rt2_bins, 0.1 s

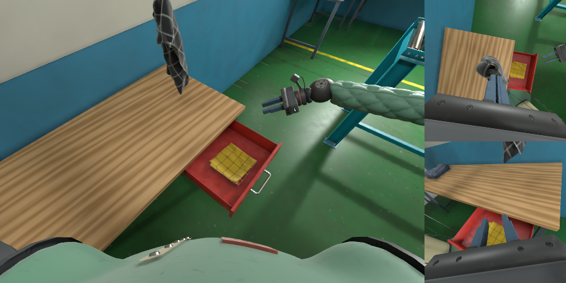R 688 -226 1047, 8 87 -50, 100 -9 0, 30. L 818 165 1423, 25 -21 -94, -68 -74 -2, 2. Base. Head 0 54. Camera 137 -2 1584, 58 0 -82, 0 -100 0

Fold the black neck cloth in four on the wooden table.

0 128 128 128 128 128 128 184 118 116 138 130 130 123 255 128 128 128 128 128
